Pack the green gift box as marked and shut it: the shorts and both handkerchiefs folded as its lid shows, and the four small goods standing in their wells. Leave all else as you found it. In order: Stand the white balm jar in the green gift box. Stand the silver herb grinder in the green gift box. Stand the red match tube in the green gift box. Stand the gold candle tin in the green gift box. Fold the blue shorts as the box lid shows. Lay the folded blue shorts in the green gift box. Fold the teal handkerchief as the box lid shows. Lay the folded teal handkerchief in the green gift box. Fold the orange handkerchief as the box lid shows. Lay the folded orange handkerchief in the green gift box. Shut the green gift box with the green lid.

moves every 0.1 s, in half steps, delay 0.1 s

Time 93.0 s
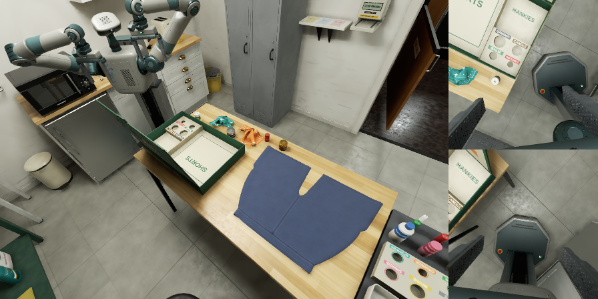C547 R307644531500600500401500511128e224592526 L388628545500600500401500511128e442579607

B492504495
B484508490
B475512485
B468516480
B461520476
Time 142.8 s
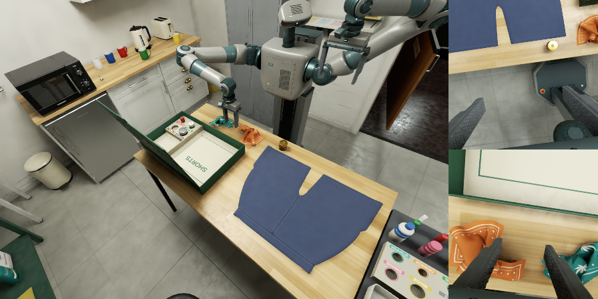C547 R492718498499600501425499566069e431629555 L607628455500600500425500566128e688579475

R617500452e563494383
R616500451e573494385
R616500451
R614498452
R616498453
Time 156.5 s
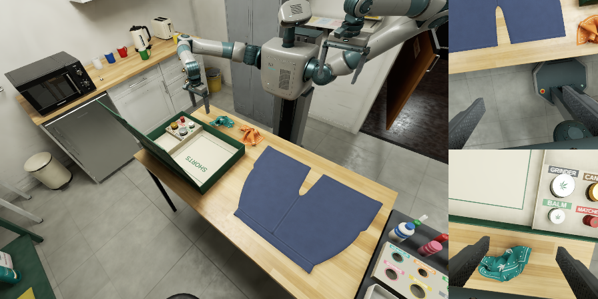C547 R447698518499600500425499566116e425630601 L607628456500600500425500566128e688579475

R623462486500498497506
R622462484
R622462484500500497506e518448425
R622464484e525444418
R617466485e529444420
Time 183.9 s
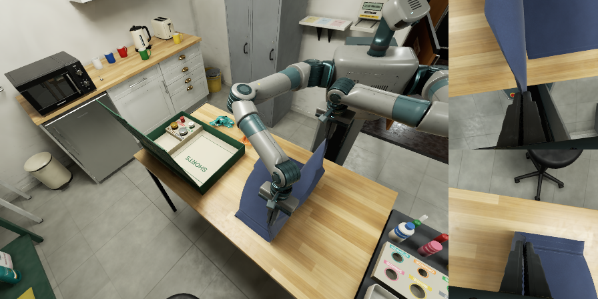C547 R525705335486598485425500566004e506620423 L599676417514598516425500566002e657610355

R531496478 L531498481e532496486 B496487499
R531496478 L531498481 B496487499
R531496478 L530498480 B495487499
R533498477 L531498478 B495486499
R534496476 L534498479 B495486499
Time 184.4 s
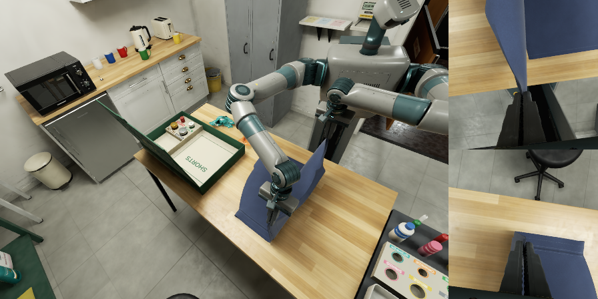C547 R525705334486598485425500566004e505620423 L599676417514598516425500566002e657609356

R534496476e531500466 L534498479 B495485499
R536498475498498501500e531498468 L534498476 B495485499
R536496475 L534498476 B495485499
R538496473 L534498476500498500500 B494485498
R538496473 L537498476 B494484498
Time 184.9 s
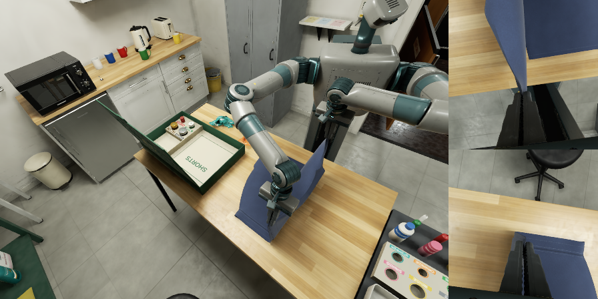C547 R525705334486598484425500566004e504619422 L599676417514598516425500566002e659610358

R538496473 L537498476 B495484499
R538498473 L537498476 B495484499
R539500472 L536498475e546504487 B494483498
R540498474 L536498475e547502489 B494483498
R539496475 L536498477 B494484499
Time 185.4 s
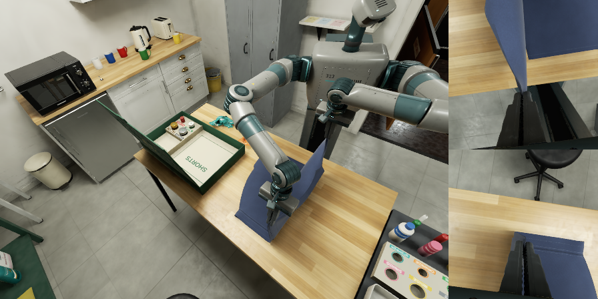C547 R525705335486598485425500566004e503620422 L599676417514598516425500566002e661611361

R538496473 L537498476 B495484499
R538498473500498500500 L539498475 B495484499
R536498472 L536498472500498500500 B494484499
R536498472 L536498475 B494484498
R536496475 L536498477 B495484498
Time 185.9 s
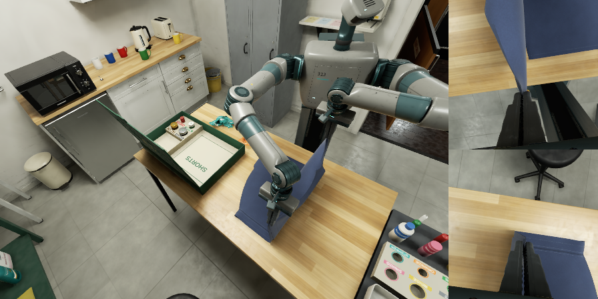C547 R526705334486598485425500566004e503622423 L599676417514598516425500566002e663612364

R536496475 L534498479 B495484499
R536498475 L533498477 B494484499
R536498475498498501500 L533498477e543504497 B495485499
R534496476 L533498477e546502497 B495485498
R534496476 L533498477 B495485498
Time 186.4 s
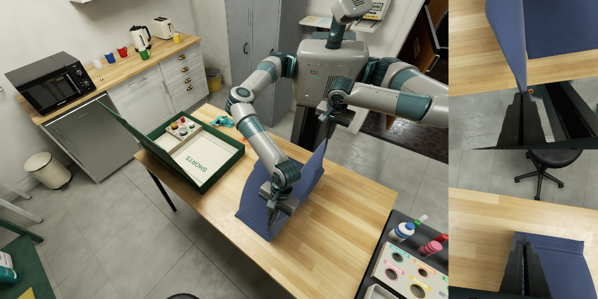C547 R525705335486598485425499566004e504623424 L599676417514598516425500566002e666613370

R533498477 L531498478 B495486499
R530498480 L530498480 B495487499
R530498480 L530498480 B495487499
R530498480 L528498481500498500500 B496487499
R528498481 L525498483 B496487499
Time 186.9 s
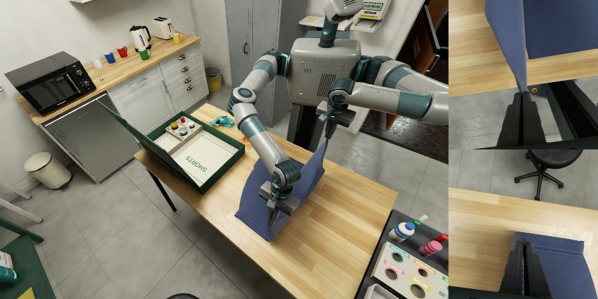C547 R526705335486598485425500566004e506625425 L599676417514598516425500566002e668614374

R525498480 L525498483 B496488499
R525498483 L523498484 B496489499
R525496483 L523498484 B496489499
R523496484 L522498486 B496490499
R520496487 L520498487 B497491499
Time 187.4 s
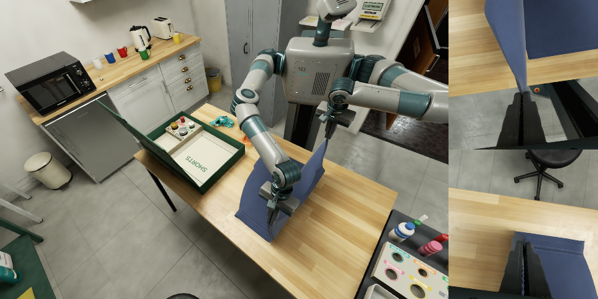C547 R526705334486598485425500566004e509627426 L599676417514598516425500566002e670616379

R519498488 L519498488e525500503 B497491499
R519498488 L517498489 B497491500
R515498491500498500500 L515498491 B498492500
R514496492 L514498492 B498494499
R514498492 L512498493 B498494499
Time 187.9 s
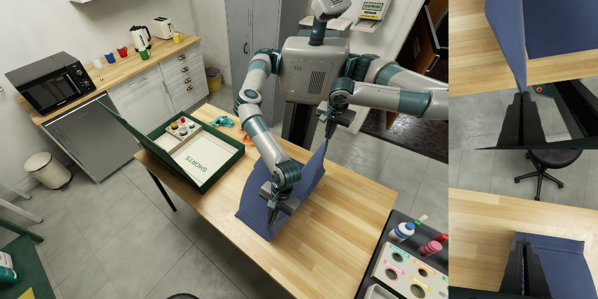C547 R526705334486598485425500566004e512629427 L599676417514598516425500567002e671616382

R512498493 L512498493 B498495500
R509496495 L509498495499498498500 B498495500
R506498498 L508498497 B499496499
R507498499 L504498499 B499497500
R504498499 L504498499500500500500
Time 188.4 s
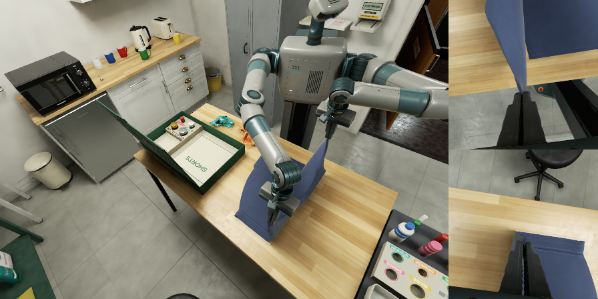C547 R526705334486598485425500566004e514630427 L600676417514598515425500566002e671617384

B499499500
R501496502
hold
hold
hold
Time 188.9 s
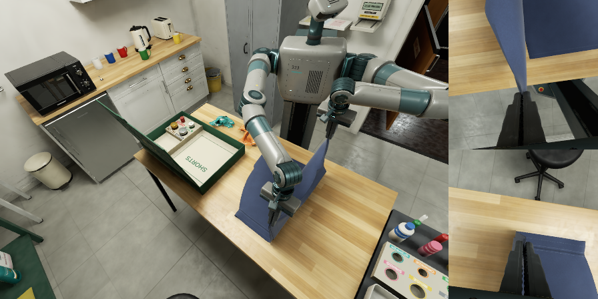C547 R526705334486598485425499566004e516630427 L600676417514598516425500566002e672617385

hold
hold
hold
hold
hold
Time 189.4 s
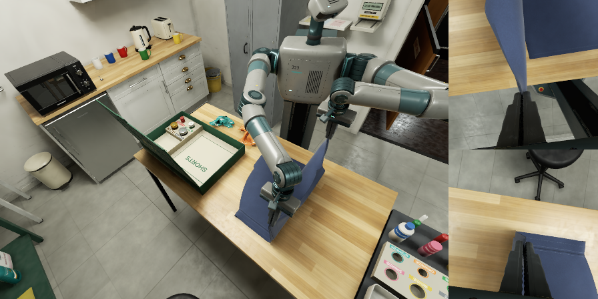C547 R526705334486598485425499566004e516630427 L600676417514598516425500566002e672617385

hold
hold
hold
R487500515499500498500 L479500522499500498500
R475502527495500496500 L457504539498500497500
R466504534495498494500 L441508551495502496500
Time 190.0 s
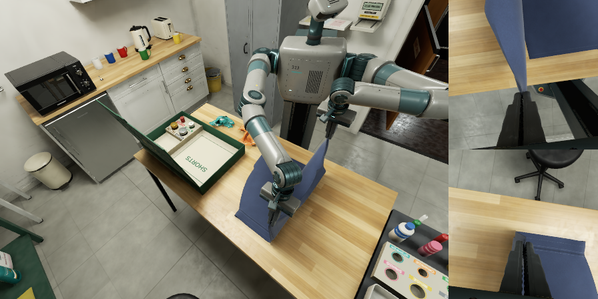C547 R526705334486598485425500566004e514630428 L599677418514598516425500566002e671617385

R464504535 L436508555495502496500
R466506534498498494500 L442512555496502498500e414494496
R470508530498498494500 L445516553496500498500e412492500
R470510530498500494500 L448520550496500498500
R470512530498500494500 L445522550496502498500
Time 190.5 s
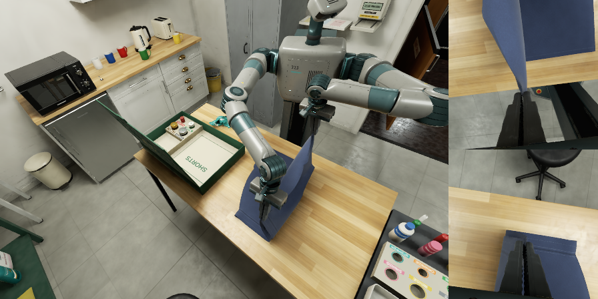C547 R518707341490598482424504565004e497627433 L586679429517598512426505567002e650614383

R469514532498500494500 L445528550494502499500
R470516530498498494500 L447532549494502499500
R472518529499498493500 L448534548494500499500
R472520526499498493500 L453538547494500499500e417514516
R474524525499500493500 L453542544494500499500e422512517
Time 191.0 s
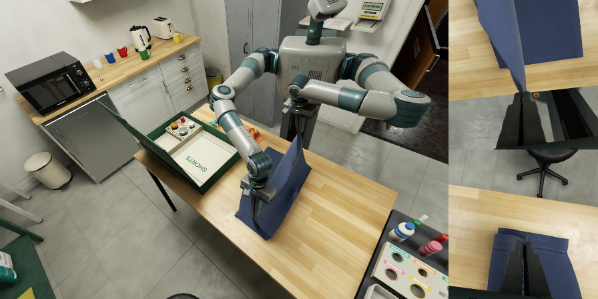C547 R511711348495598480424509565004e484629440 L573687440519598507426509567002e625616386

R474524525499500493500 L456544544494502499500e422518520
R476526524499498493500 L458548540493502501500
R477528523499498493500 L459550539493502501500
R479530522499500493500 L463554537493500501500
R483530521499500493500 L464556535493500501500
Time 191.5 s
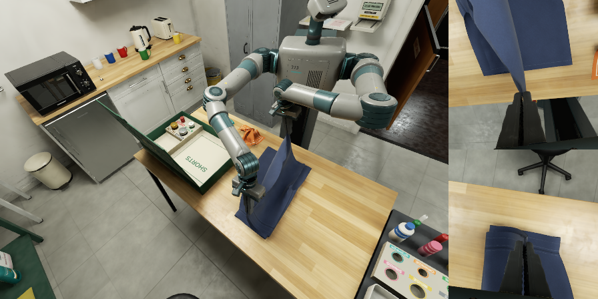C547 R505717352500598480424513564004e477632444 L564697449520598502427513567002e611619390

R482532519501500492500 L467560533491500502500
R483534518501498492500 L469562529491500502500
R485536517501498492500 L472564526491500502500
R487536515498500491500 L474564525493502501500
R488538514501500492500 L478566524492502499500
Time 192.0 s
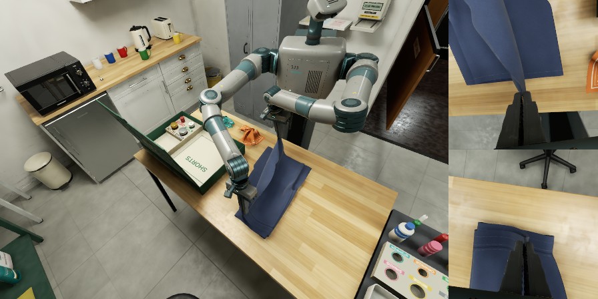C547 R501725356507598481425517564004e472638448 L556711455520598496427517566002e596628396

R490538513501500492500 L480568523490502500500
R490538513501500492500 L480570520491500502500
R491538512501500492500e500526503 L482570519491500502500e459538529
R492538509501500492500e501534504 L483572518491500502500
R495538509499500493500 L485568517491500502500
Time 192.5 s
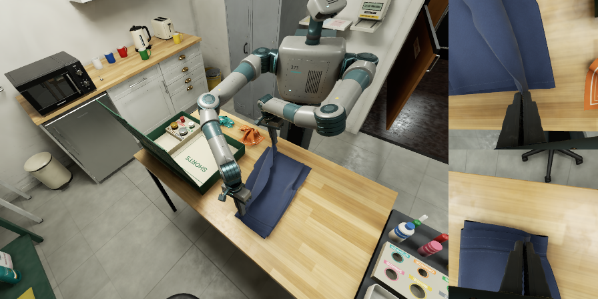C547 R498734359513597482426522564004e469645451 L550727460520597490428522565002e585637403

R496528508 L491548512
hold
R501500502499500498500
hold
L503498500
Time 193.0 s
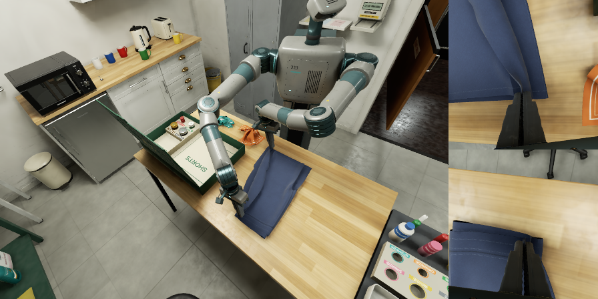C547 R497740360517597482427524564004e468649452 L548737462520597486427524564002e581643407

hold
hold
hold
hold
R503504500502500499500 L501512502497500500500
R502510499500500497500 L500524503496500501500
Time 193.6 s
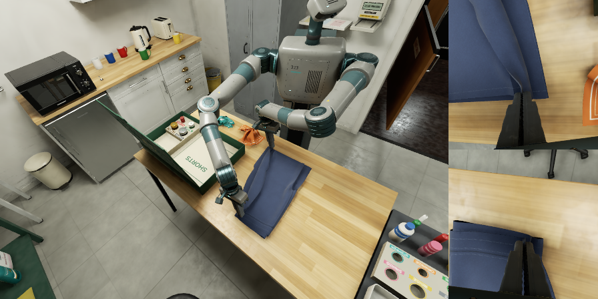C547 R497740360517597482427525564004e468649452 L548737462520597486427524564002e581643407

R502516496501500494500 L498534504496500501500
R499516496 L498532504496500501500
R500512497 L498522504
hold
hold
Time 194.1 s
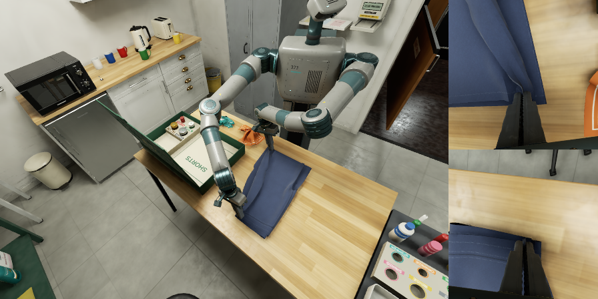C547 R496743359519597483428526564004e470652451 L547743463519597483427526564002e578647410

R506502501
L503500500
hold
R503500500500500500510 L501500502500500500510
R500498503501500502507 L498498504501500502509
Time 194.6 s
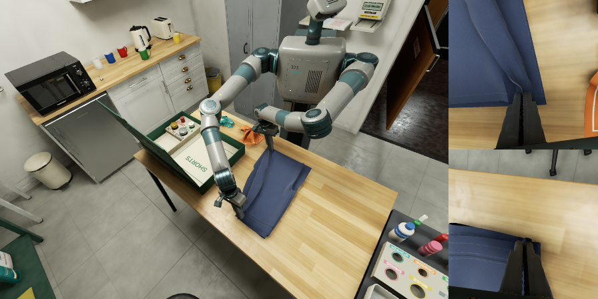C547 R496743359519597483428526564006e470652451 L547743463519597483427526564004e578647409

R495496509504500505508 L493496508502500503510
R490494513505500506500 L489494511505500506500
R487494515505500506503 L488494514505500506512
R487492515506500508500 L487494515506500508500
R483492518507500509500 L485496517507500509500
